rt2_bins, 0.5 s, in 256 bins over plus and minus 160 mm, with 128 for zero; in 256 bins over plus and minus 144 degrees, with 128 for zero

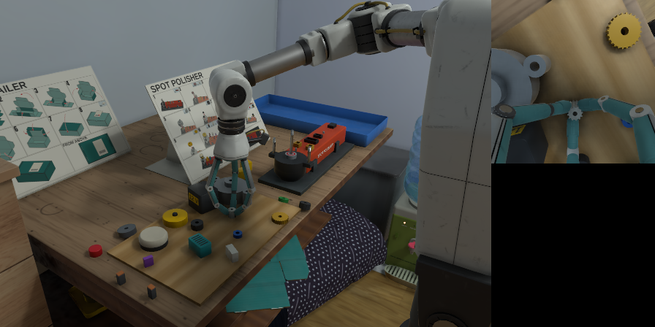R 505 -181 776, 0 0 -100, -50 86 0, 11, tips 0 -9 199, 11 7 199, -13 7 199. Base. Camera -3 468 1297, 53 -73 -44, -81 -59 0

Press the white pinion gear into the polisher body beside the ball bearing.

0 127 105 169 128 128 128 255 128 128 128 128 128 128 129 129 129 128 128 128
